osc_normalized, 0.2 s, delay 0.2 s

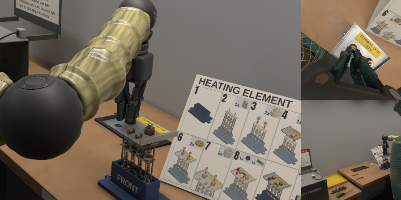R 705 -294 214, 0 2 -100, 57 -82 -1, 9. Camera 169 -1254 646, 49 80 -34, 86 -50 9

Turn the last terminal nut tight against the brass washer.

[-0.002, 0.042, -0.001, -0.002, 0.002, -0.590, 0.99]
